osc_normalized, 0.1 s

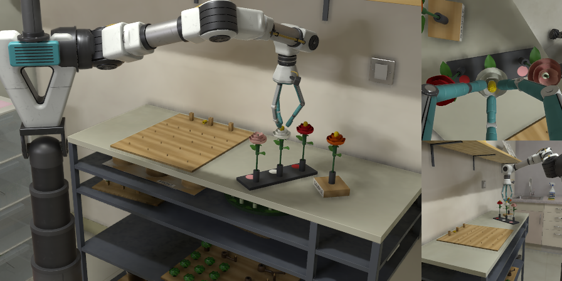R 23 -775 206, 0 1 -100, 37 93 0, 19, tips 0 -16 199, 13 8 200, -14 8 200. Base. Camera -1778 -198 927, 91 -17 -39, -18 -98 1

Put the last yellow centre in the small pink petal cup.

[-0.001, -0.001, 0.004, 0.000, 0.000, 0.000, 0.82, 0.000, 0.000, 0.000, 0.000, 0.000, 0.000, 0.000, 0.000, 0.000, 0.000, 0.000, 0.000]
